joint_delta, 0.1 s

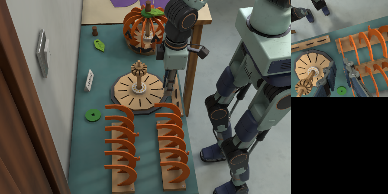R joints -34 22 -11 120 3 36 29, 421 163 1006, 6 -2 -100, 13 99 -1, 20. Torso joints 441. Base. Camera 641 892 1848, -13 -63 -76, -98 19 1

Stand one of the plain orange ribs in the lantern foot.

R497520512500512483503500 B500500500
